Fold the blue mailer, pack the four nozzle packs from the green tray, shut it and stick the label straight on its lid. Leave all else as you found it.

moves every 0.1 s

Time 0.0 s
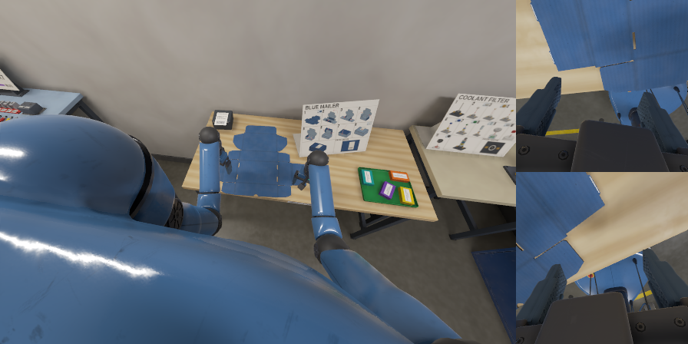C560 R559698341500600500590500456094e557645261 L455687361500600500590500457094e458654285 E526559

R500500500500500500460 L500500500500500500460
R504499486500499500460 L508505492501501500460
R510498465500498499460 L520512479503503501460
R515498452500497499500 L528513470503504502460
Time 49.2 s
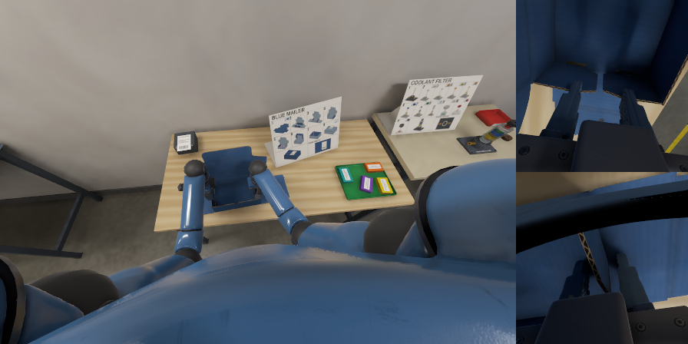C560 R502718340500600500598500518033e541653272 L443701329500600500519500402048e446654250 E490560

hold
R500503500500500500500
hold
R499503501
hold
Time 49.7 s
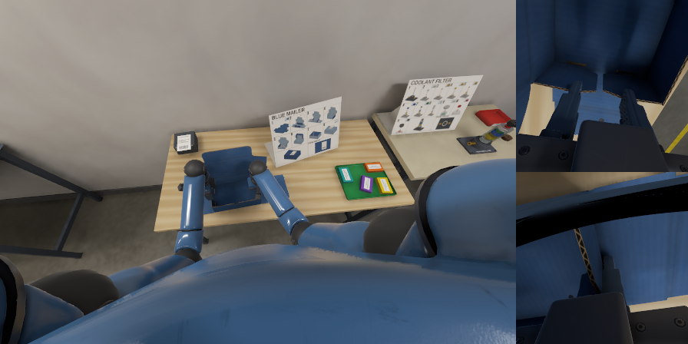C560 R502718340500600500598500518006e542653271 L443701329500600500519500402048e446654251 E490560

R500504501 L495499500500495500500
R500506501 L484487499500484501500
R500507501 L471480497500473501500
L460488496501462501500
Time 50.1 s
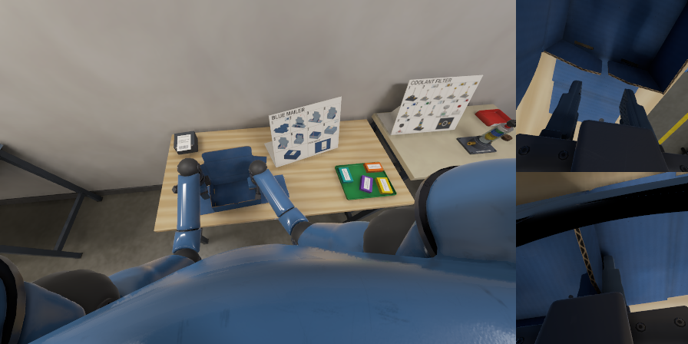C560 R502718340500600500598500518006e542653272 L438697329499600501536501407048e445654251 E490560

L453499496501455501500
L451503495500453502500
L458503496500460502500
L478502499500479501500
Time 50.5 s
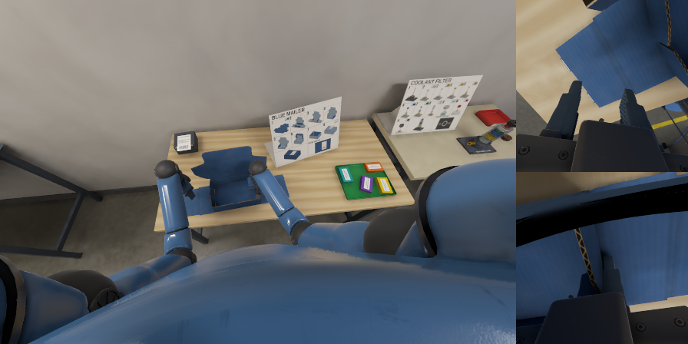C560 R502718340500600500598500518006e542653272 L416696326497600501589503455048e441654251 E490560

hold
hold
hold
L500501501500500500500
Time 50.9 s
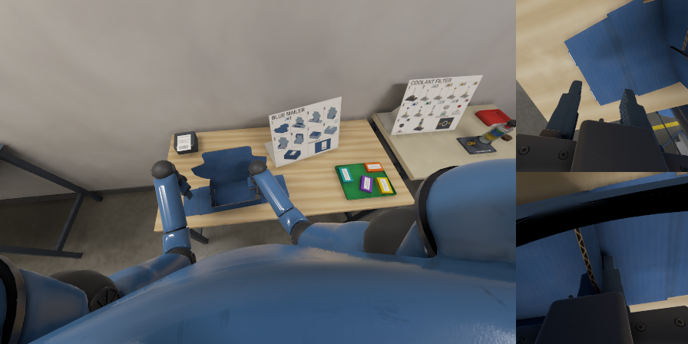C560 R502718340500600500598500518006e541653272 L415696326497600501591503459048e441654251 E490560

L492502500500492500464
L472503498501474501500
L459511496501464501500
L463527496500472501500
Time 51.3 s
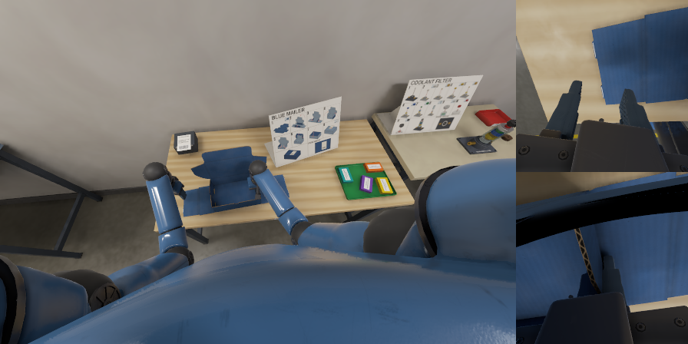C560 R501718340500600500598500518006e541653272 L404698324496600501600504491048e438653252 E490560

L476538498500484501500
L490540499
L499535501
L503525502
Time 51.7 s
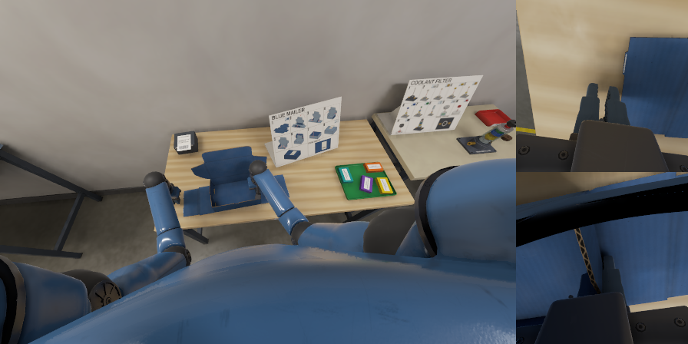C560 R502718340500600500598500518006e542653272 L398713323496600500600504506012e437653252 E490560

L505515502
L508507502
L509502503
L508500503
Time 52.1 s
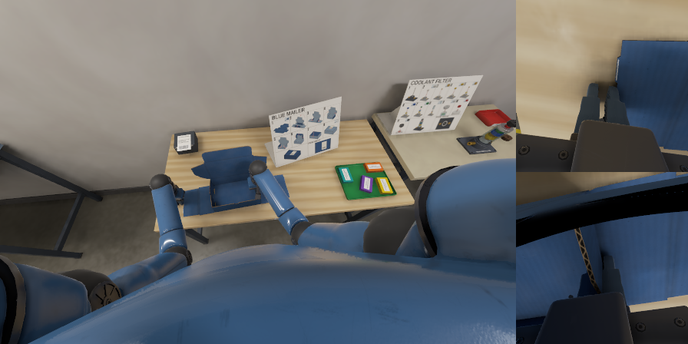C560 R502718340500600500598500518006e542653272 L401718324495600500600505505011e438653252 E490560

L507499503503500500500
L506497502509501499500
L505494502515502499500
L506492501517502500500
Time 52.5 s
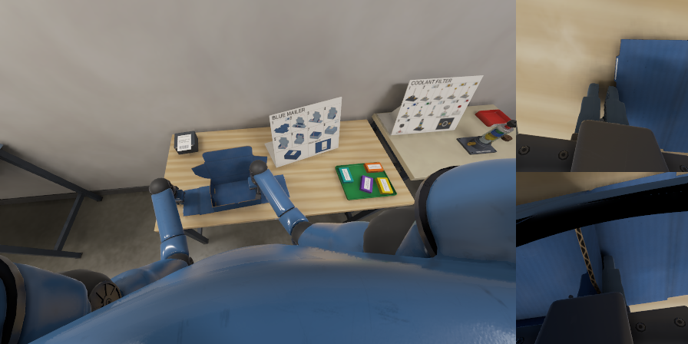C560 R502718340500600500598500518006e542653272 L402717324494599509600506506010e441655245 E490560

L507490501514499500500
L507489501508491499500
R499507500 L509489501503488496500
L511491502501493489500
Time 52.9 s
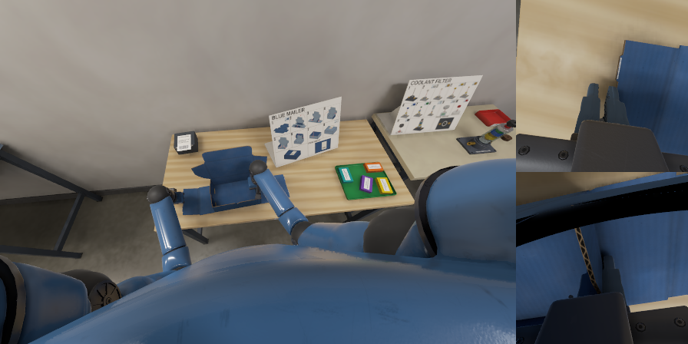C560 R502718340500600500598500518006e542653272 L403711324491596525598504518010e444655238 E490560

L513491503502499483500
L515491504503501481500
L519489504504501481500
L526487506504500480500
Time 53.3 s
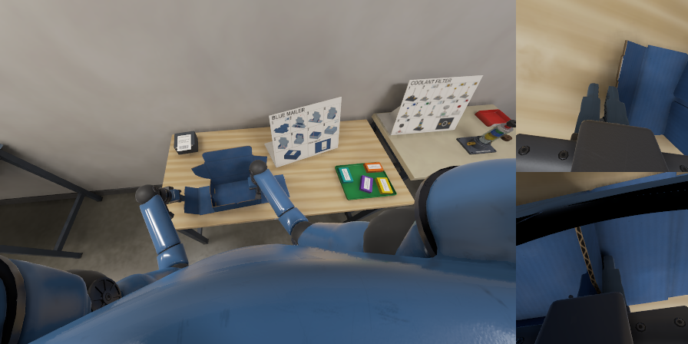C560 R502718340500600500598500518006e542653272 L408706325515594530596479519011e442655240 E490560

L530485507503500481500
L527480507503501483500
L521482505502501486500
L510491503501500492500
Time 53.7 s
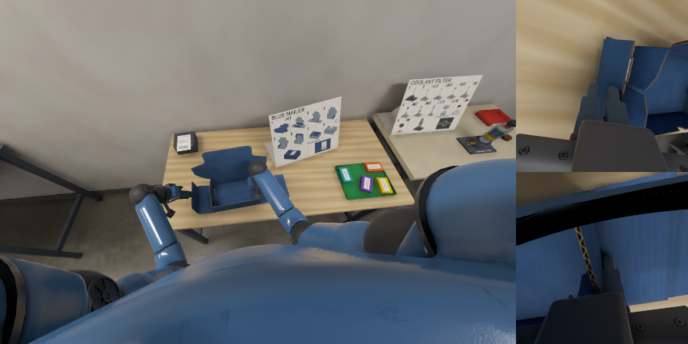C560 R502718340500600500598500518006e541653272 L419698327538586534588455517012e441655241 E490560

hold
hold
L501500501500500500540
L501500501500500500540
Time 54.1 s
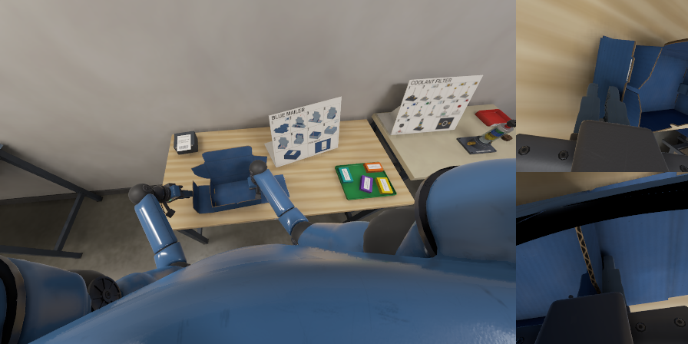C560 R502718340500600500598500518006e542653272 L420697327540585534587453517012e441655241 E490560

L500501501500500500540
L500501501500500500540
L500500501500500500540
L500500501500500499536
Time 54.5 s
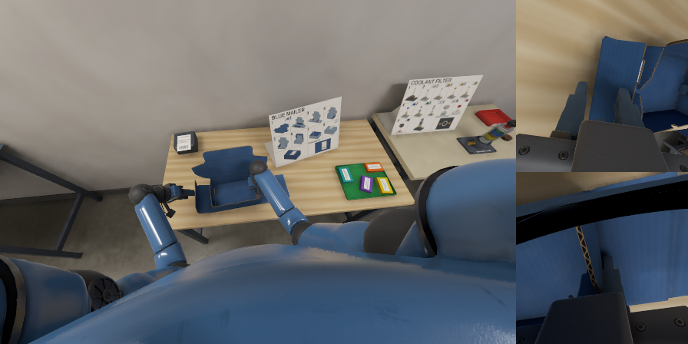C560 R502718340499600500598501518006e542653271 L420697327539585534587453517036e441655241 E490560

hold
hold
L501500502
L513498504501500496500
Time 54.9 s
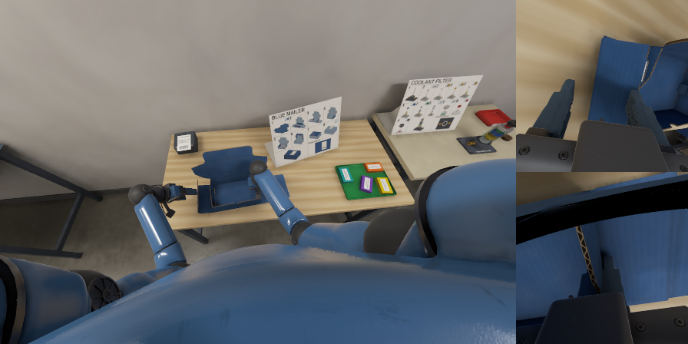C560 R502718340499600500598501518006e542653272 L420697327540585534586453517064e441655241 E490560

L528494507502500490500
L536495508501500490500
L539499509501500493500
L537503508500500498500
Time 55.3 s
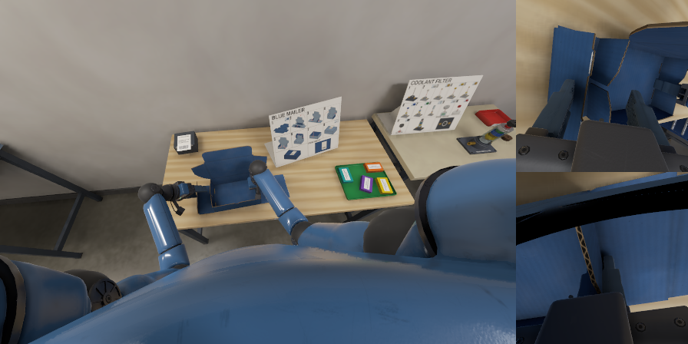C560 R502718340500600500598500518006e542653272 L435695330550579536580442516064e444655239 E490560

L531506507499500502500
L524507505499500508500
L518506504498500514500
L511508503497500516500
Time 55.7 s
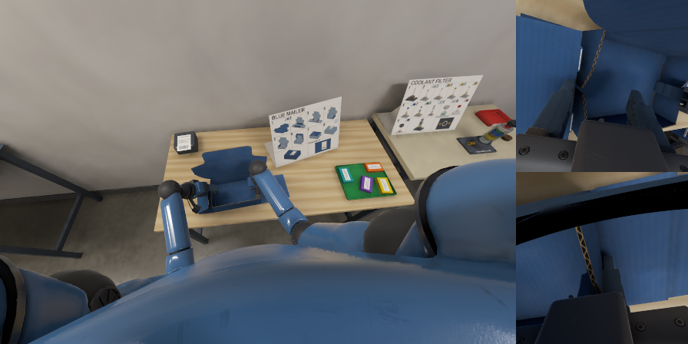C560 R502718340500600500598500518006e542653272 L446698332539585534587453517064e446656236 E490560

L506512503496500517500
L504511503498500518500
L504507504500499517500
L503504504501499511500
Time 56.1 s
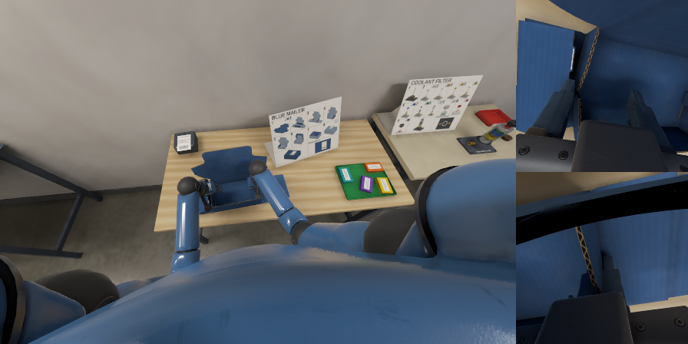C560 R502718340500600500598500518006e542653272 L448702333514594532596479519064e446656235 E490560

hold
hold
hold
hold
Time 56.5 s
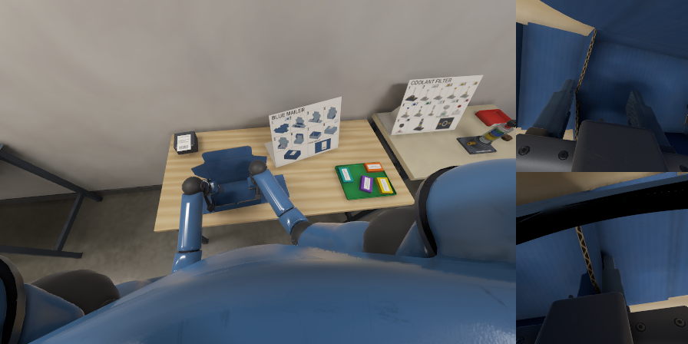C560 R502718340500600500598500518006e542653272 L449702333511594533597482519064e446656235 E490560

hold
L497508501503499507468
L493516502507499513500
L492516504509499515500
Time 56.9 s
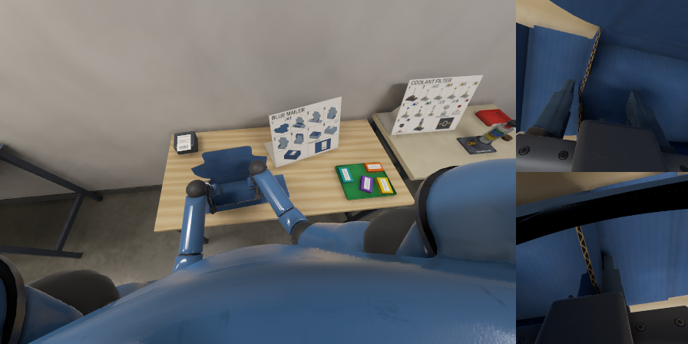C560 R502718340500600500598500518006e542653271 L448705333504593536597488519064e446656232 E490560

L492512506510499514500
L493510507510500512500
L494508509510501510500
L496506509510501508500
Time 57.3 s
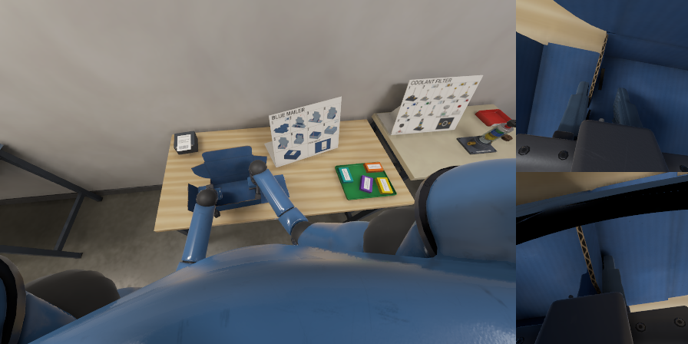C560 R501718340500600500598500518006e541653272 L444710336486586549598505519032e446655227 E490560

L498507508510501506500
L499505506506501503500
hold
hold
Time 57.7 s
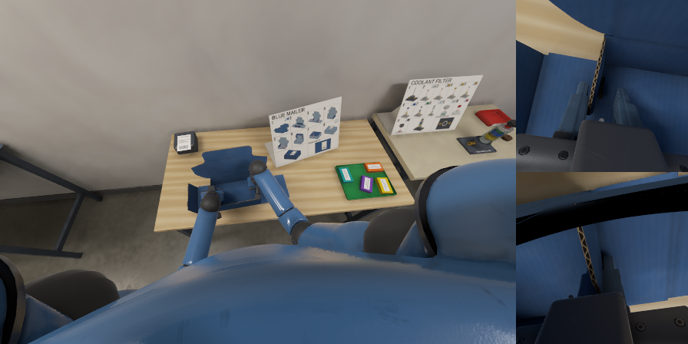C560 R502718340500600500598500518006e542653272 L444711338480578559598510519032e445655225 E490560

L500500501
hold
hold
L499500502
hold
